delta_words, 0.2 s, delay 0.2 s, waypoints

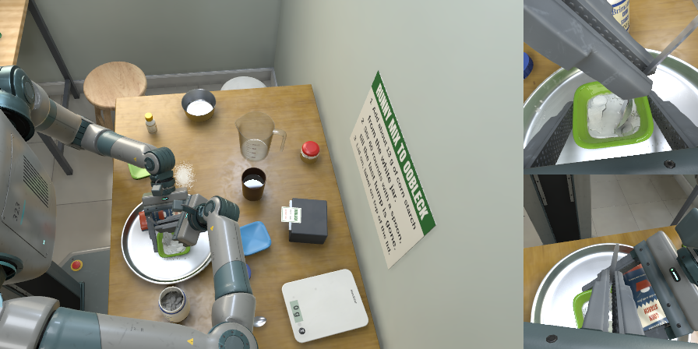R -221 1109 458, -68 72 15, 22 1 97, 5. L -196 1207 443, 15 69 -71, -98 0 -20, 95. Base. Camera 1237, 5 87 50, 100 -6 0

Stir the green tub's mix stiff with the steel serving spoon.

R right 8 near 18 tipaway 1 close 5 L down 1 away 1 tipaway 0 close 4 B500500500
